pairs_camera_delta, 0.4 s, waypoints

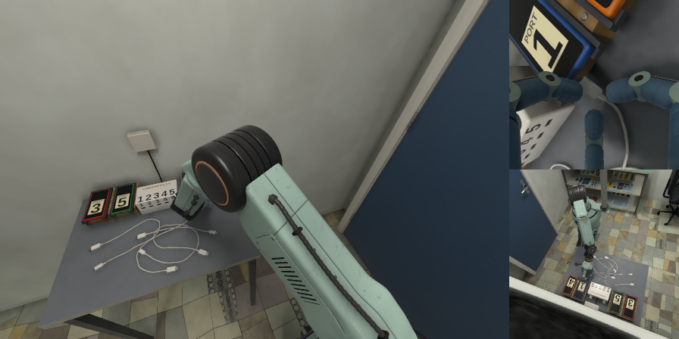R -247 127 823, -21 10 97, 26 97 -4, 24, tips 0 -20 133, 17 10 132, -18 10 132. Base. Camera 713, 0 -71 -70

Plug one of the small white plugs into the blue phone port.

position x=+2 y=+4 z=-5 rotation rx=+5.5 ry=-1.0 rz=+3.2 grip=+1 thumb thumb_x=+0 thumb_y=+0 thumb_z=+0 index index_x=+1 index_y=+0 index_z=+0 middle middle_x=+0 middle_y=+0 middle_z=+0
